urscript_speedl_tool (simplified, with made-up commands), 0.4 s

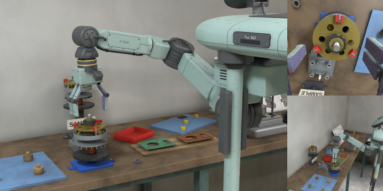R -188 385 1542, 1 100 0, -83 1 -55, 101. Base. Camera 1377, -1 21 98, 100 3 0

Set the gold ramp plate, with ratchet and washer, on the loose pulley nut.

speedl(in_tool([-0.001, 0.004, 0.034, 0.00, -0.01, 0.01]), a=5)
rq_move(0)
set_base([0.000, 0.000, 0.000])
